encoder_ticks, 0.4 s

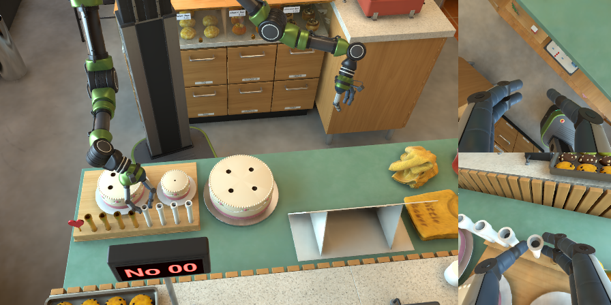R joints 13 17 77 55 -74 47, 710 -243 952, 71 7 -70, 11 -99 1, 19, tips 0 -18 146, 12 20 147, -12 17 147. L joints 53 40 46 37 -98 58, 511 668 929, 14 11 -98, 40 -91 -4, 38, tips 0 28 146, 12 -27 147, -12 -27 147. Torso joints 732. Base. Camera 1521 -235 2169, -59 22 -78, 36 93 -1
2197,2241,2920,2669,1201,2578,19,0,-18,146,12,20,147,-12,17,147,2650,2506,2573,2472,939,2711,38,0,28,146,12,-27,147,-12,-27,147,732,0,0,2048

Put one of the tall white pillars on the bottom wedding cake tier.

2195,2238,3045,2647,1130,2679,2,0,-10,144,12,15,146,-12,15,146,2650,2506,2573,2472,938,2710,39,0,28,146,12,-27,147,-12,-27,147,732,0,0,2048
